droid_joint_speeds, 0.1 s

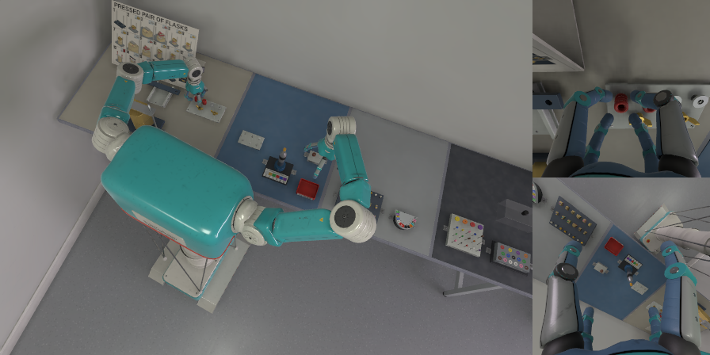R joints -16 134 30 112 -47 81 122, 338 -363 1281, 0 0 -100, 0 100 0, 126, tips 0 -73 123, 72 0 123, 0 72 123, -72 0 123. L joints 62 43 -79 62 -96 68 -5, 538 307 888, -1 -1 -100, 80 -60 -1, 37, tips 0 26 123, 25 0 122, 0 -25 123, -25 0 123. Torso joints 585. Base. Camera -293 -350 2419, 38 10 -92, 47 -88 10

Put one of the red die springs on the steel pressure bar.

[0.00, 0.00, 0.00, 0.00, 0.00, 0.00, 0.00, 0.00, 0.000, 0.000, 0.000, 0.000, 0.000, 0.000, 0.000, 0.000, 0.000, 0.000, 0.000, 0.000, -0.03, -0.02, -0.01, -0.03, -0.01, -0.03, -0.01, 0.89, 0.000, 0.000, 0.000, 0.000, 0.000, 0.000, 0.000, -0.010, 0.003, 0.000, 0.000, 0.000, 0.000, 0.000, 0.000, 0.00]
